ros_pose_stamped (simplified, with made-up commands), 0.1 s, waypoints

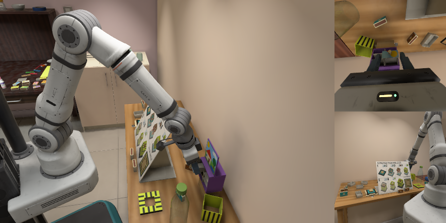R 478 -325 147, 32 -12 -94, 36 93 0, 55. Base. Camera 90 -715 734, 46 70 -55, 84 -54 3
pose: {position: {x: 0.4779, y: -0.3254, z: 0.1468}, orientation: {x: 0.182, y: 0.968, z: -0.032, w: 0.170}}
gripper: {position: 0.0550}
base: {forward: 0.0000, left: 0.0000, turn_left: 0.000}

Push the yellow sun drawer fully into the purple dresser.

pose: {position: {x: 0.4369, y: -0.3168, z: 0.1444}, orientation: {x: 0.182, y: 0.969, z: -0.031, w: 0.167}}
base: {forward: -0.0002, left: 0.0000, turn_left: 0.000}
